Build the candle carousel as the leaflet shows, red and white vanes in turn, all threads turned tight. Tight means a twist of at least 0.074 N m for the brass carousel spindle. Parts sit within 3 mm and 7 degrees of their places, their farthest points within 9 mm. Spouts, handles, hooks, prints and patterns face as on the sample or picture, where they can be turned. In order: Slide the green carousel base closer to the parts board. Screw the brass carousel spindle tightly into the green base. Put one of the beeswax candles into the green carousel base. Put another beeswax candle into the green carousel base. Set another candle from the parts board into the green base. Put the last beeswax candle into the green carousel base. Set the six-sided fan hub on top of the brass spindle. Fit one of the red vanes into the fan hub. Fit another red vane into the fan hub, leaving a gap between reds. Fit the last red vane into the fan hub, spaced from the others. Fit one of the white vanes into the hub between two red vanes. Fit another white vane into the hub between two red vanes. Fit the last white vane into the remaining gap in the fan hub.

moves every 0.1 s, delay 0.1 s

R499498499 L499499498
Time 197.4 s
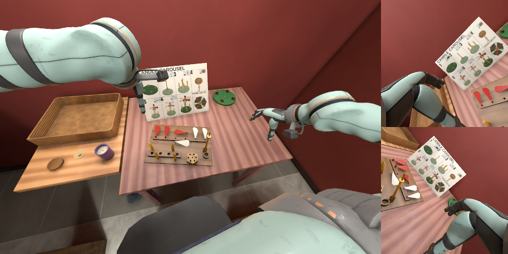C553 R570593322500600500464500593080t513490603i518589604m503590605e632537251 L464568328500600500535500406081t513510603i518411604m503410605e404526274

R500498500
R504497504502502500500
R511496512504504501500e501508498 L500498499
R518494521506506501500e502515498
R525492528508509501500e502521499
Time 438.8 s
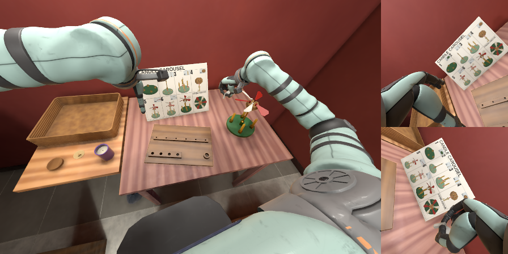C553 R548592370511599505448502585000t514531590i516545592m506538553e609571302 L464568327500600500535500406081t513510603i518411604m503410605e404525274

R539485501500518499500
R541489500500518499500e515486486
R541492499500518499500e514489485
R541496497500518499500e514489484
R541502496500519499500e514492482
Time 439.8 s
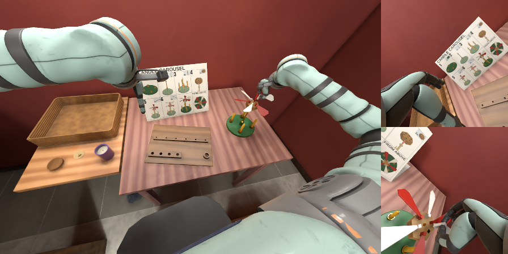C553 R587597369513599496513503599000t514531590i516545592m506538553e622562288 L464568327500600500535500406081t513510603i518411604m503410605e404526274

R501508499501507499500
hold
R500499498500500500500
R500498498
R499498498500500499500
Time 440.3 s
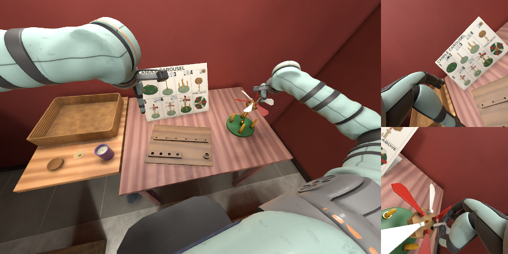C553 R588600369513599495520502598000t514531590i516545592m506538553e622563288 L464568327500600500535500406081t513510603i518411604m503410605e404526274

R499499498500501495500t502505497
R499500498500503491500
R498500499500503488500
R498500498500503489500
R499500498501502493500
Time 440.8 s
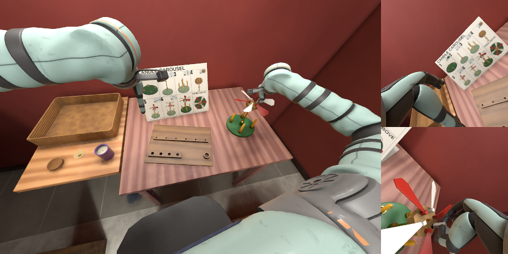C553 R588600369529596494524499597000t515531590i516545592m506538553e619562292 L464568327500600500535500406081t513510603i518411604m503410605e404526274

R500501498
R500501498
R500502498
R499503498
R499503498
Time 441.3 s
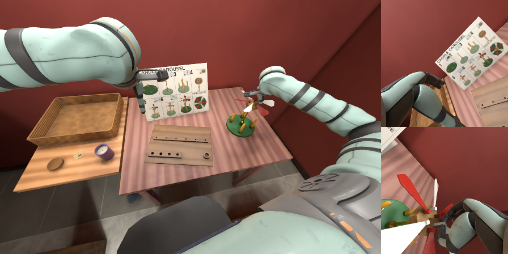C553 R588602369531595495525497597000t515531590i516545592m506538553e619563292 L464568327500600500535500406081t513510603i518411604m503410605e404526274

hold
R499500499
hold
hold
Rt501504499i500495497
Rt500501500i500498499
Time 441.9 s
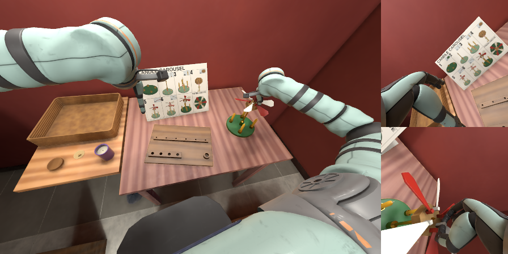C553 R588603369531595495525497597000t515531590i516545592m506538553e619564292 L464568327500600500535500406081t513510603i518411604m503410605e404526274

Rt500499500i500501500
Rt500499500
Rt500498500i500502500
Rt500497500i500503500
Rt500496500i500504500
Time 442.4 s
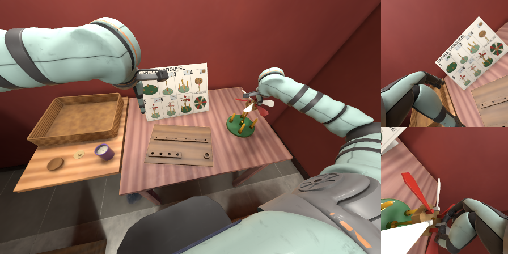C553 R588603369531595495525498597001t515529590i516547592m506538553e619564292 L464568327500600500535500406081t513510603i518411604m503410605e404526274

Ri500502500
Ri500501500
Rt501500500
R500497499500500501500t501500500
R500491499501500506500
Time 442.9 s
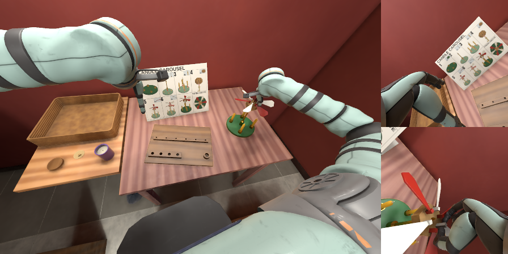C553 R588603369530595495525498597005t515526590i516550592m506538553e619564292 L464568327500600500535500406081t513510603i518411604m503410605e404526274

R500485499502500511500
R500487499502500513500t500501500i500502500m500499504e505499492
R500494499502500513500t499501500i499502500m500498506
R500498499503500513500m500499507
R500499498503500513500m499500505
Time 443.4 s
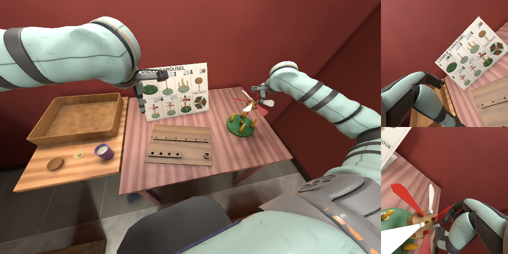C553 R587599369507600498525500597004t515527590i515551592m506536558e622563286 L464568327500600500535500406081t513510603i518411604m503410605e404526274

R500499498502500508500m499501504
Rt500500501
hold
Rt500502501i500497500
Rt500505500i500495500
Ri501495500
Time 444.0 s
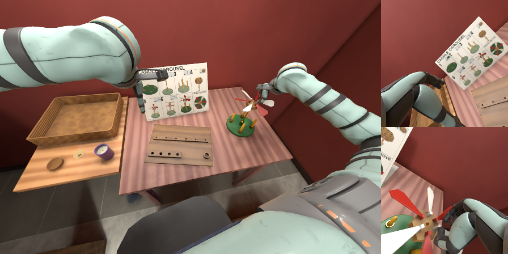C553 R587599369500600500525500597003t515528591i515551592m505537562e623565284 L464568327500600500535500406081t513510603i518411604m503410605e404526274

Rt500504500i501495500
Rt500503500i501495500
Rt500503500i500495499
Rt500503499
R499501498t500504499
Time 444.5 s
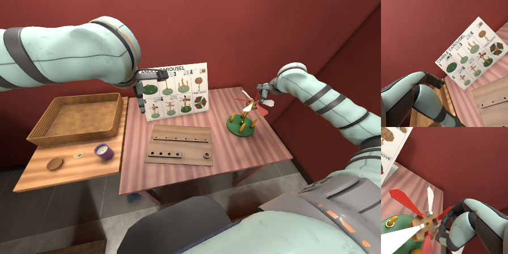C553 R587599369500600500525500597000t515533591i516544592m505537562e623565284 L464568327500600500535500406081t513510603i518411604m503410605e404526274

R499505498t500502498i500497498
R499508498m500500498
R499510498t501502498i501496498m500500497
R499512498t501505498i501494498
R499512498t501506498i501494498m500500497
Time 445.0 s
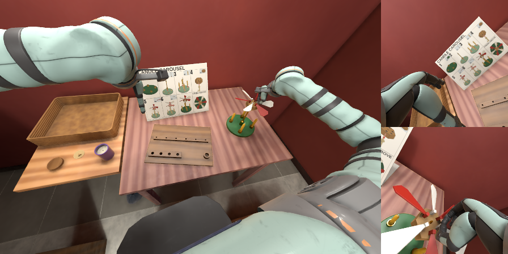C553 R587603369500600501525499597000t514534589i516542590m505537560e623567284 L464568327500600500535500406081t513510603i518411604m503410605e404526274

R500513498i501495498
R500513498m500500497
hold
Rm500500498
Rm500500498
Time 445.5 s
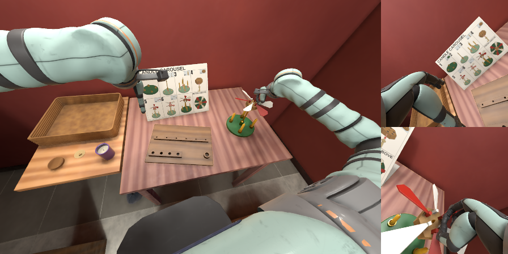C553 R587603370500600501525499597000t514534588i518542589m505537556e623568285 L464568328500600500535500406081t513510603i518411604m503410605e405526275

Rm500500498
Rm500500498
Rm500501498
hold
hold
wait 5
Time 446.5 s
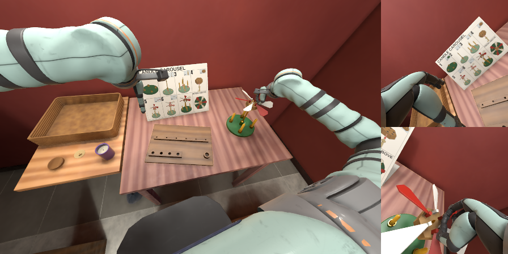C553 R587603370500600501525499597000t514534588i518542589m505538553e623568285 L464568328500600500535500406081t513510603i518411604m503410605e405526275

hold
hold
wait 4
R502497500t501505499
R502483504498502500500t501502500i499498500m500499502
R502481517499508500500t500497501i498504501m500498506
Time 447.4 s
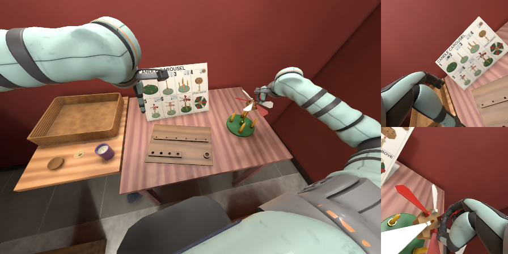C553 R587599370500600499528500596000t514534589i517542590m505537554e622565285 L464568327500600500535500406081t513510603i518411604m503410605e404526274

R503488528500514500500t500493501i498509501m500500507
R503493534501517500500i498509501m500501506
R502498535501516500500m500500504
R501509524501511499500m500499503
R501517510501506499500m500500501
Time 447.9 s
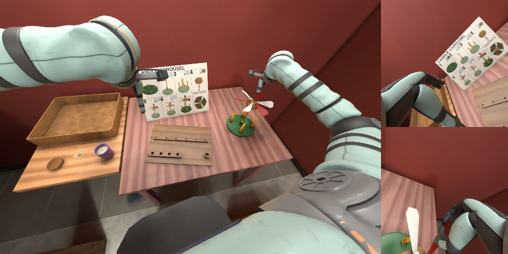C553 R589601386500600499551501586004t514527590i515552592m505536562e612567300 L464568327500600500535500406081t513510603i518411604m503410605e404525273

R504512501501507500500m500500501
R506503496500510500500
R508498494500514500500
R508497493501517500500
R508498493501518499500
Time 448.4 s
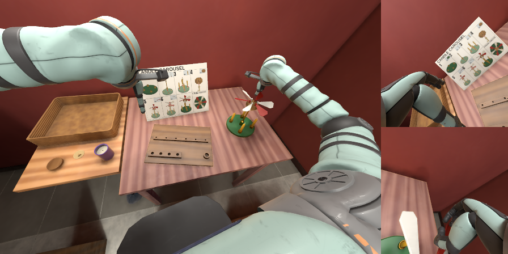C553 R592603385499600500568500574004t514527590i515552592m505536562e611569301 L464568327500600500535500406081t513510603i518411604m503410605e404525274

R509499492500517499500
R507499492499515500500
R505498493500512500500
R504498494500509500500
R502498495500506500500
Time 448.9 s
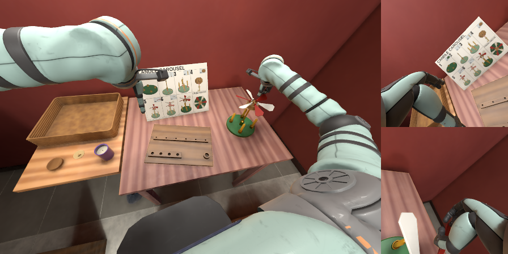C553 R596603382500600500584500554004t514527590i515552592m505536562e610568302 L464568327500600500535500406081t513510603i518411604m503410605e404525273

hold
hold
hold
R501498497500503500500
R502498496500505500500
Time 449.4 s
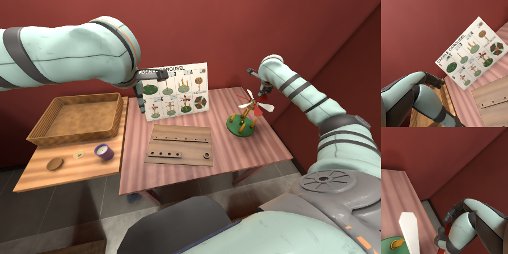C553 R597603381500600500586500550004t514527590i515552592m505536562e610568302 L464568327500600500535500406081t513510603i518411604m503410605e404525273

R501498497500504500500
R500498497500503500500
R499497499500499500500
R497493501500495499500
R498487501500496500500
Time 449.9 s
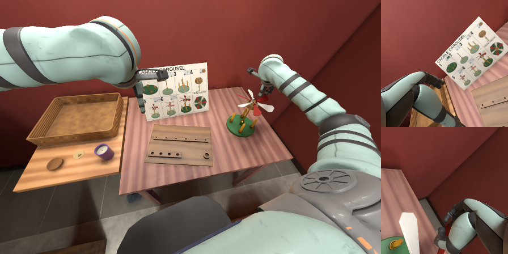C553 R596602381500600500586500550004t514527590i515552592m505536562e610568303 L464568327500600500535500406081t513510603i518411604m503410605e404525273

R499481499500498500500
R499473494e501492501
R499467488500499500500t500497500i500503500
R499465474500495500500t500492501i499508500
R499468460500490500500t499487501i498513500
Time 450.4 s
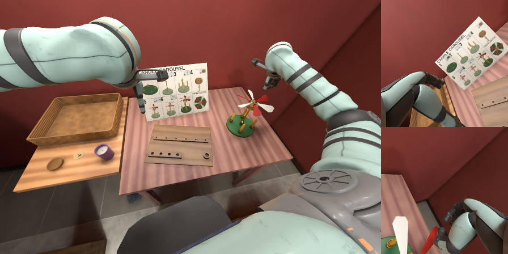C553 R596588376500600500584500554009t514524591i515555592m505537562e614560299 L464568327500600500535500406081t513510603i518411604m503410605e404526273

R499475450500486500500t498487501i498513500e530473460
R497482445499483501500t499490500e528488454
R496488444499481501500t499495499e522511455
R497493445499481500500e515529459
R499498451499482499500e509537463
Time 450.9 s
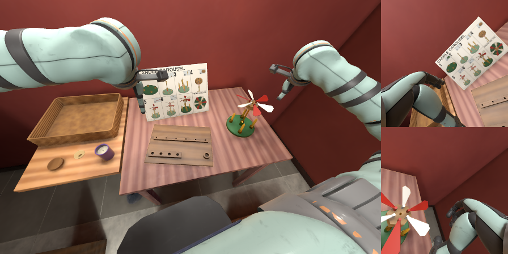C553 R595580349500600501563499578029t513511591i513568592m505537562e627560277 L464568327500600500535500406081t513510603i518411604m503410605e404526274

R499502459499482500500e503537467
R500504470499484500500e498533475
R500505479499488499500e496527483
R500503488499493500500e497516491
Re499504498
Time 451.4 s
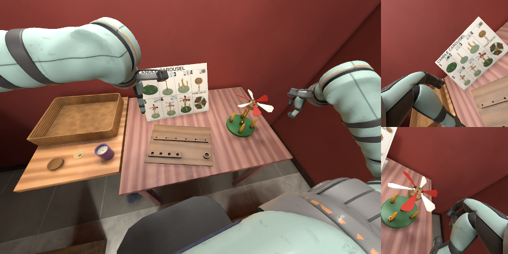C553 R595582335500600501541499591029t513511591i513568592m505537562e627576264 L464568327500600500535500406081t513510603i518411604m503410605e404526274

R499499499
hold
hold
hold
hold
hold
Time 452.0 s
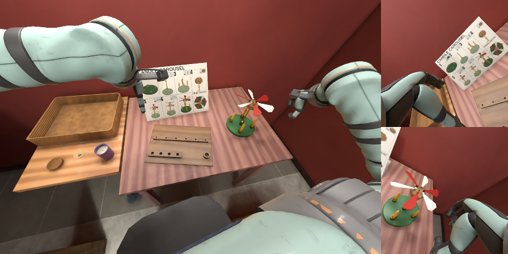C553 R595582334500600500541500591029t513511591i513568592m505537562e627576264 L464568327500600500535500406081t513510603i518411604m503410605e404526274

hold
hold
hold
hold
hold
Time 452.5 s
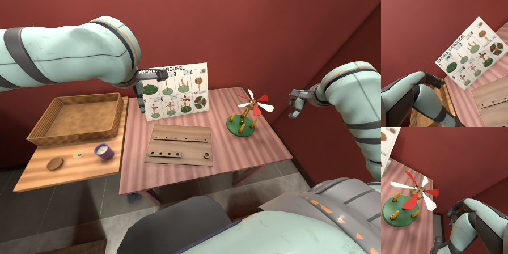C553 R595582334500600500541500591029t513511591i513568592m505537562e627576264 L464568327500600500535500406081t513510603i518411604m503410605e404526274

hold
